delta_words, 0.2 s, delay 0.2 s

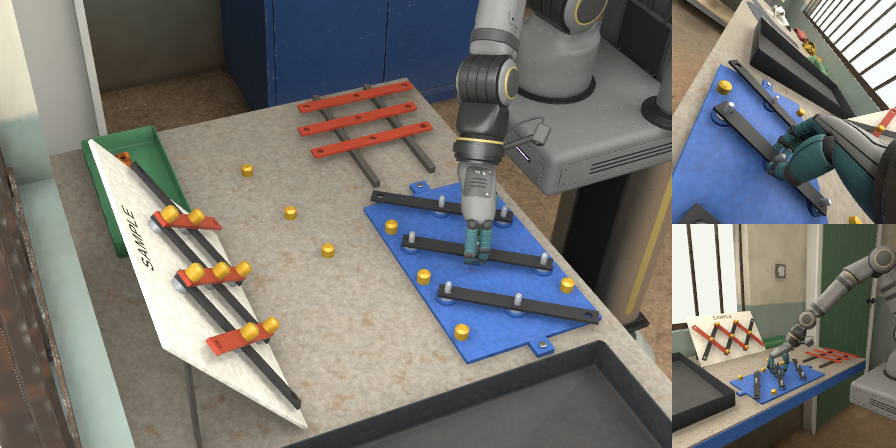R 196 805 864, 3 100 -1, -21 0 -98, 14, tips 14 26 104, 20 52 106, 5 52 105. Base. Camera 830, 1 66 75, 100 -2 0

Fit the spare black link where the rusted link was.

R right 0 close 2t499499500i500500500 B500500500
